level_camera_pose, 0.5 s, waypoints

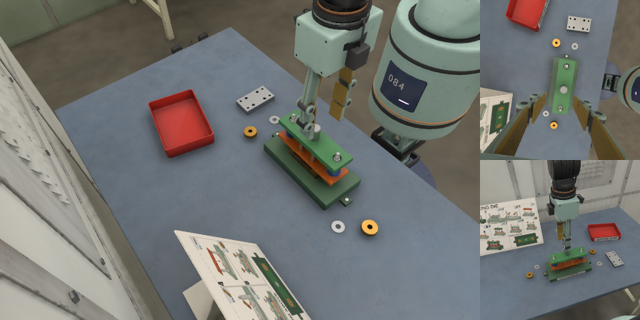R 142 577 519, 1 100 -2, 81 1 59, 74. Base. Camera 790, -5 81 59, 100 6 0
R535644380501600498581501559074 B500500500

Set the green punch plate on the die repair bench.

R534665385500600500581500558074
